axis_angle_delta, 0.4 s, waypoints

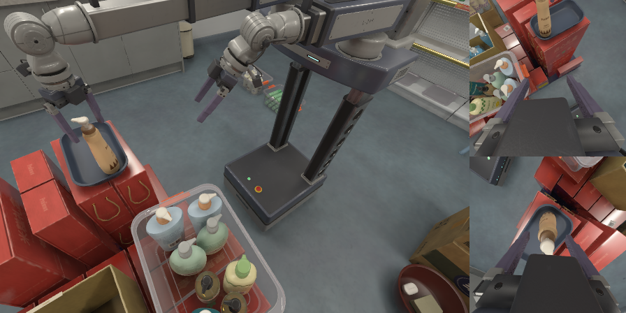R 874 -63 1039, 0 0 -100, 86 52 0, 76. L 596 67 1082, 52 -24 -82, -43 -90 0, 80. Camera 833 512 1473, -42 -49 -77, -81 59 7

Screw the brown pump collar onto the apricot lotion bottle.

right position: 0.1 0.0 0.0; rotation: 0.03 -0.32 -0.95 0.1; gripper: 1.8
left position: 0.0 0.0 0.0
